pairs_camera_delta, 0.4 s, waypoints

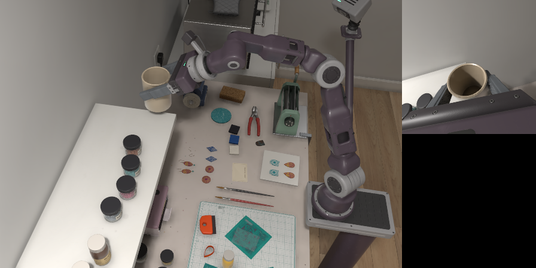R -133 -130 1051, -82 19 54, 25 -73 64, 73. Camera 1304, 2 -65 -76

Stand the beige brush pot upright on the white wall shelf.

position x=-13 y=+50 z=-29 rotation rx=-0.3 ry=-4.0 rz=-4.3 grip=-10
